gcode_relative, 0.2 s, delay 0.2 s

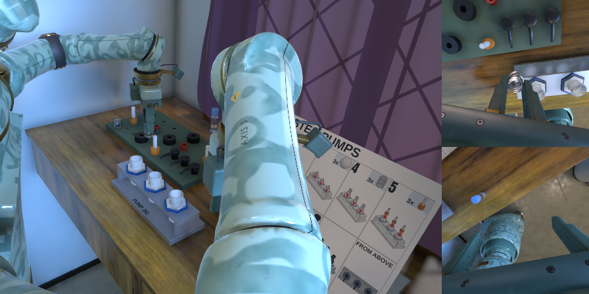R 441 -233 283, 0 0 -100, 0 -100 0, 110. L 461 331 159, 1 1 -100, -5 -100 -1, 22. Base. Camera 259 -546 614, 37 78 -50, 92 -39 8

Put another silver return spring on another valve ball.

T2 G91 G1 X-6.9 Y-49.8 Z-4.5 A0.0 B0.0 C0.0 S0.0
